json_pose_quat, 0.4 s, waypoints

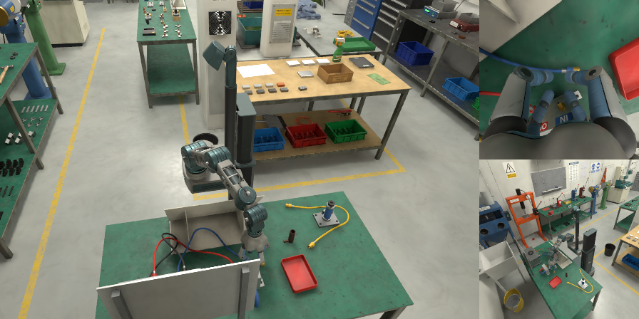R -72 648 68, -3 4 -100, -26 96 5, 37, tips 0 -28 158, 28 0 157, 0 28 158, -28 0 158. Base. Camera 194 1364 1271, -19 -73 -66, -98 22 4
{"arm": {"position": [-0.072, 0.648, 0.068], "rotation": [0.011, 0.134, -0.991, -0.024], "gripper": 0.037, "thumb": [0.000, -0.028, 0.158], "index": [0.028, 0.000, 0.157], "middle": [0.000, 0.028, 0.158], "ring": [-0.028, 0.000, 0.158]}, "base": [0.000, 0.000, 0.000]}

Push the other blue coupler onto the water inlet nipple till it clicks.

{"arm": {"position": [-0.075, 0.641, 0.029], "rotation": [0.007, 0.140, -0.990, -0.008], "gripper": 0.036, "thumb": [0.000, -0.027, 0.158], "ring": [-0.028, 0.000, 0.157]}}
